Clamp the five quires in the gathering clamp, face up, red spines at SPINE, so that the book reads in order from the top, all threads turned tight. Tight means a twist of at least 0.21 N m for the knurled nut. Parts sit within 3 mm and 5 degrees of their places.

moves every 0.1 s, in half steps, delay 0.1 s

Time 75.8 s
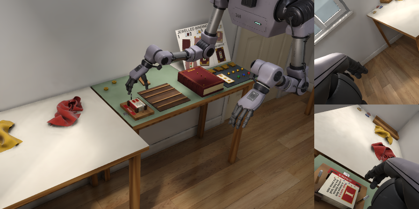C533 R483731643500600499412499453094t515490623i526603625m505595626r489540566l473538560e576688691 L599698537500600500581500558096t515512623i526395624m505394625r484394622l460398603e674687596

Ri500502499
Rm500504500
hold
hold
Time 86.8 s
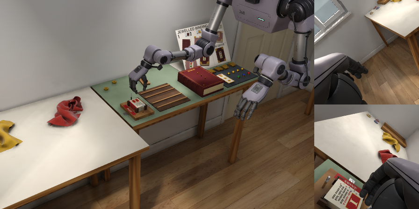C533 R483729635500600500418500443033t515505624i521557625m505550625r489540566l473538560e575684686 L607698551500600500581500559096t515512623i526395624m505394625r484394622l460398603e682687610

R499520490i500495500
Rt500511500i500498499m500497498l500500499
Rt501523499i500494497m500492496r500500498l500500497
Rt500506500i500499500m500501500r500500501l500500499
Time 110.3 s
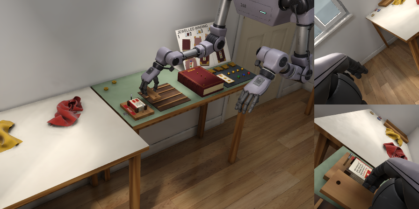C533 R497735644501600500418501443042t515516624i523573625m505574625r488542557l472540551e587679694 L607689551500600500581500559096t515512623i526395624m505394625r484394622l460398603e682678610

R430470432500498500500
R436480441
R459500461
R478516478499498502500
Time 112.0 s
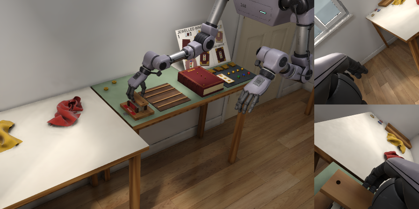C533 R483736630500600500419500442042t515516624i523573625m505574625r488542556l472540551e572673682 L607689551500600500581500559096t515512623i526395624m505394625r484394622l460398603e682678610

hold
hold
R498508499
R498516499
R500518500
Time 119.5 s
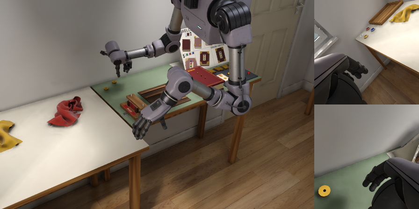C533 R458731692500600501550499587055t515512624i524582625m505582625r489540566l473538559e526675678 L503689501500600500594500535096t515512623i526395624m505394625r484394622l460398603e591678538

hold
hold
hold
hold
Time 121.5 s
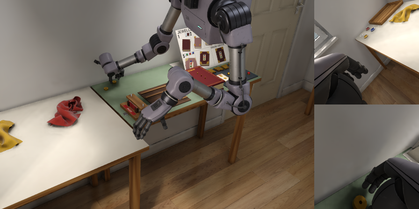C533 R444752703493599510550494587044t515518624i523577625m505577625r489540566l473538559e509674669 L503689501500600500594500535096t515512623i526395624m505394625r484394622l460398603e591678538

R500512500t500499500i500500501m500499500r500500501
Ri500501500
Ri500501500m500501500
hold
Rt500501500i500497500m500498500
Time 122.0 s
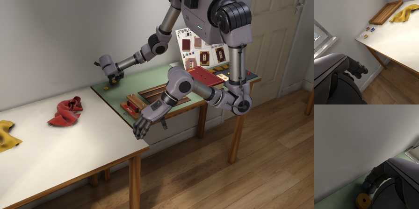C533 R444753703493599510549495587044t515518624i523577626m505577625r489540567l473538559e509674669 L503689501500600500594500535096t515512623i526395624m505394625r484394622l460398603e591678538

R500502500t500505500i500495500m500495500
Ri499495500m500495500
Ri499494500m500495500
Rt500505500i499494500m500495500
Ri499494500m500495500
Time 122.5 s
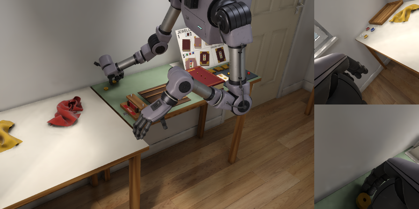C533 R443753703493599510549495587035t515521625i523570626m505571625r489540567l473538559e509674669 L503689501500600500594500535096t515512623i526395624m505394625r484394622l460398603e591678538

Rt500505500i499494500m500495500
Rt500505500i499494500m500495500
Rt500506500i499494500m500495500
Rt500506500i499494500m500495500
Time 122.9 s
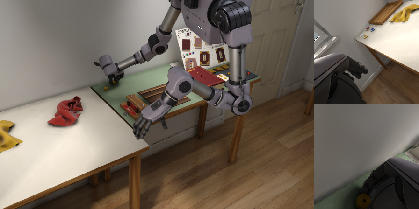C533 R443753703493599510549495587025t515524625i522564626m505565625r489540567l473538559e509674669 L503689501500600500594500535096t515512623i526395624m505394625r484394622l460398603e591678538

R502502501500498500500t500501500i500499500m500495500
R503490499500496500500t501507498i500496498m500498499r500500499
R505478496501492498500t501516496i499492497m500495497r500500497l500500498
R507470486502474497500t502524493i499489496m500492496
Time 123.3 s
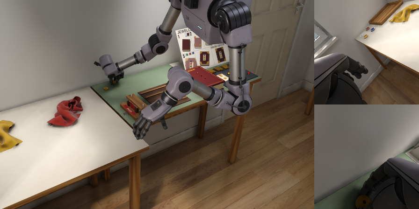C533 R444752703493599510548495588021t515525625i522561626m505562626r489540566l473538559e511674670 L503689501500600500594500535096t515512623i526395624m505394625r484394622l460398603e591678538

R511472476502456494500t502524492i499488496m500490495r500500497l500500497
R517480471503442492500i499487496r500500497
R517484468503436492500t502523493r500500497l500500498
R516486465501432491500t502522493m500489495r500500497l500500498
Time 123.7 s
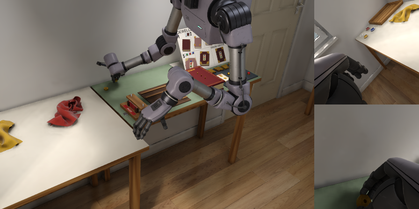C533 R446747698494599509515492598019t515528624i522561626m505562625r489540562l473538556e526677672 L503689501500600500594500535096t515512623i526395624m505394625r484394622l460398603e591678538

R517488463501432491500
R517488463501432491500r500501497l500501498
R519488465501432491500
R516488465500432493500r500501498l500501498
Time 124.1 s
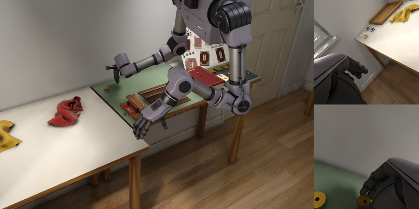C533 R450744691497600508472491596019t515527624i522561626m505562625r489540559l473538554e537677674 L503689501500600500594500535096t515512623i526395624m505394625r484394622l460398603e591678538

R516490465498434492500
R518490466498434492500r500501498l500501498
R518488466497432493500
R518488466497432493500
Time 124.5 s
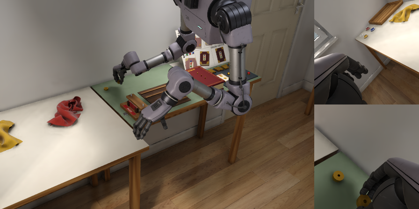C533 R454742684499600507429494571019t515527624i522561626m505562625r488541557l473539552e549674679 L503689501500600500594500535096t515512623i526395624m505394625r484394622l460398603e591678538

R515488467497434493500
R514488464496434492500
R516488465496432492500
R516488465494432494500
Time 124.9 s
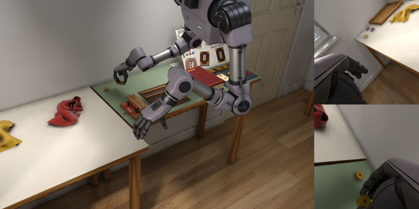C533 R458739675501600506402500522019t515527624i522561626m505562625r488542556l472540551e558668688 L503689501500600500594500535096t515512623i526395624m505394625r484394622l460398603e591678538

R518488466494432494500
R519488465494432494500
R516488465494432494500
R516488465493432493500
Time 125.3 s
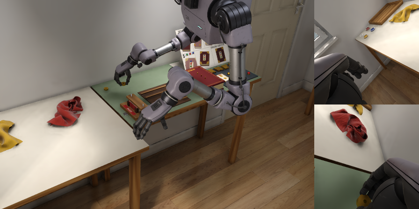C533 R461736669503600505402504479019t515527624i522561626m505562625r488542556l472540551e558664695 L503689501500600500594500535096t515512623i526395624m505394625r484394622l460398603e591678538

R516488465494432491500
R518488466494432491500
R516488465493432493500
R516486465492432494500
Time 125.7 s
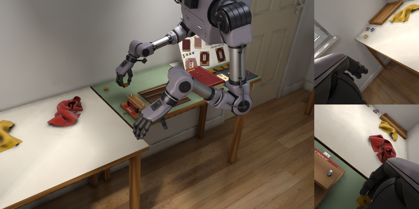C533 R465734661505600504425506434019t515527624i522561626m505562625r488542556l472540551e552660704 L503689501500600500594500535096t515512623i526395624m505394625r484394622l460398603e591678538

R514486464492432494500
R516488465491432492500
R516488465491430492500
R516488465492432494500
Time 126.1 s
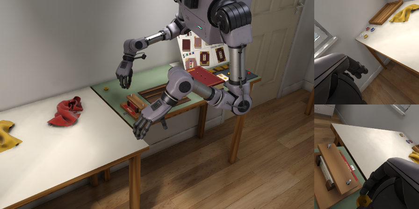C533 R469731653507600502466504406019t515527624i522561626m505562625r488542556l472540551e543659706 L503689501500600500594500535096t515512623i526395624m505394625r484394622l460398603e591678538

R516488465492432494500
R517492463490434493500
R514500468492440494500
R511514476493456496500
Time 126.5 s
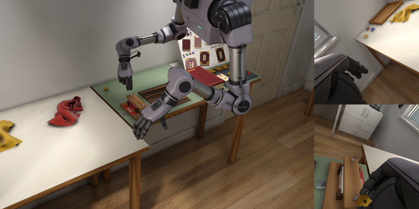C533 R473729645510600500519498402019t515527624i522561626m505562625r488542556l472540551e534668695 L503689501500600500594500535096t515512623i526395624m505394625r484394622l460398603e591678538

R506524487496474495500
R502520497499490497500
hold
hold
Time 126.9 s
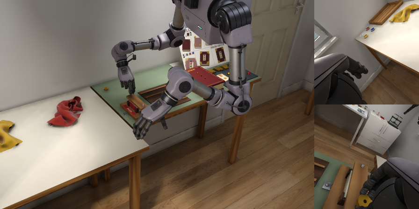C533 R474733643511599499535495406019t515527624i522561626m505562625r488542556l472540551e532671688 L503689501500600500594500535096t515512623i526395624m505394625r484394622l460398603e591678538

hold
R503504499
R504510498
R504514498
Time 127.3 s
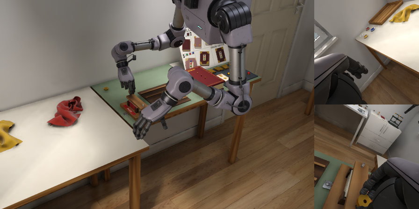C533 R475734643511599499535495406019t515527624i522561626m505562625r488542556l472540551e532671688 L503689501500600500594500535096t515512623i526395624m505394625r484394622l460398603e591678538

R500514500
R499514502
R500512500500502500500
R500508500500514500500
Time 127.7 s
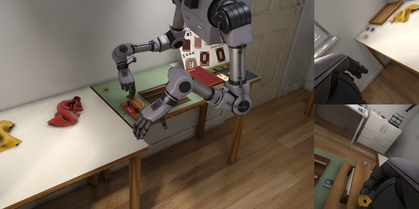C533 R475737643512599499534495406019t515527624i522561626m505562625r488542556l472540551e533672686 L503689501500600500594500535096t515512623i526395624m505394625r484394622l460398603e591678538

R500502500500528500500
R500500500500546500500
R500500500502564501500
R500500500502576501500
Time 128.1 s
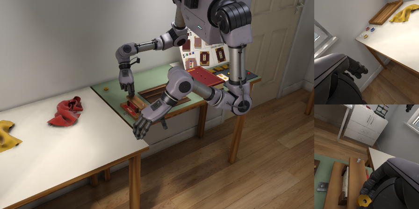C533 R475737643511599497510496401019t515527624i522561626m505562625r488542556l472540551e536670690 L503689501500600500594500535096t515512623i526395624m505394625r484394622l460398603e591678538

R497498501499582502500
R499500502499586502500
R500500500499586502500
R500502500501580503500
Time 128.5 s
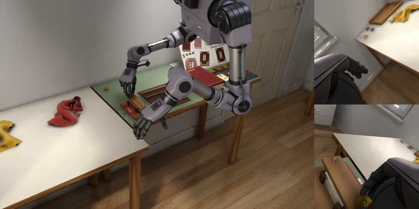C533 R475737642507599491445496416019t514527624i522561626m505562625r488542556l472540551e555666694 L503689501500600500594500535096t515512623i526395624m505394625r484394622l460398603e591678538

R500502500502566501500
R500502500502542501500
hold
R500502500500502500500
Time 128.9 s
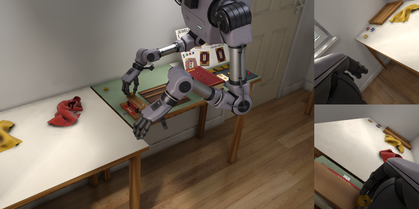C533 R474737642503599489422495438019t514527624i522560626m505562625r488542556l472540551e565667686 L503689501500600500594500535096t515512623i526395624m505394625r484394622l460398603e591678538

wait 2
Rt503518495i499491496m500493497r500501500l500501500
Rt501506499i500497499m500497499l500501500
Rt500499500i500501500m500501500r500499500l500499500
R500502500r500499500l500499500
Ri500501500m500501500
Rt500499500i500501500m500501500
Rt500497500i500503500m500503500
